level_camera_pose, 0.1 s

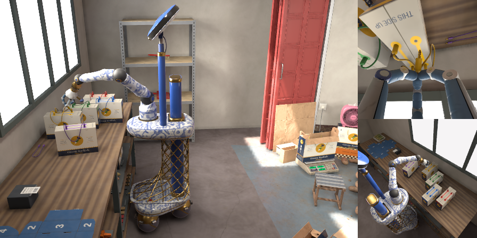R -867 776 2304, -54 83 10, -57 -29 -77, 0, tips 0 -9 133, 7 5 134, -4 2 133. Base. Camera 1039, 0 36 93, 100 1 0
R283694826446583510443471423000t500500500i500500500m500500500 B500500500

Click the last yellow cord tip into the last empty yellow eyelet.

R283694826445583511442472424000t500503498i494496496m504498497
